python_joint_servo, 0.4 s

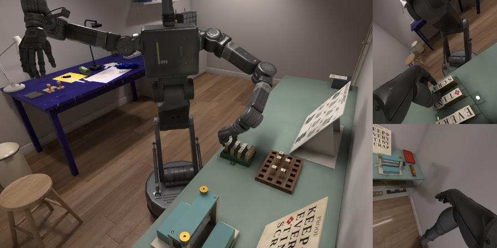R joints 10 107 15 101 102 -74 15, 395 -463 479, 0 0 -100, 100 0 0, 96, tips 15 -12 123, 21 106 124, 4 106 125, -13 107 122, -28 104 102. L joints 58 43 -77 77 106 -84 -104, 396 215 57, -2 1 -100, 67 74 0, 9, tips 15 -31 124, 16 -64 126, 6 -45 63, -10 -43 56, -22 -42 51. Torso joints 382. Base. Camera 1251 -74 722, -85 10 -52, 13 99 -3
right.servo_j([0.168, 1.862, 0.261, 1.760, 1.789, -1.294, 0.265])
right.gripper.move(0.096)
right.move_thumb(0.015, -0.012, 0.123)
right.move_index(0.021, 0.106, 0.124)
right.move_middle(0.004, 0.106, 0.125)
right.move_ring(-0.013, 0.107, 0.122)
right.move_little(-0.028, 0.104, 0.102)
left.servo_j([1.015, 0.743, -1.349, 1.344, 1.850, -1.467, -1.813])
left.gripper.move(0.009)
left.move_thumb(0.015, -0.031, 0.124)
left.move_index(0.016, -0.064, 0.126)
left.move_middle(0.006, -0.045, 0.063)
left.move_ring(-0.010, -0.043, 0.056)
left.move_little(-0.022, -0.042, 0.051)
torso.move(0.382)
base.move(0.000, 0.000, 0.000)

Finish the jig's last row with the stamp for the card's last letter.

left.servo_j([1.030, 0.774, -1.329, 1.386, 1.865, -1.472, -1.755])
left.move_index(0.015, -0.063, 0.126)
left.move_middle(0.006, -0.043, 0.068)
left.move_ring(-0.010, -0.042, 0.060)
left.move_little(-0.021, -0.040, 0.054)
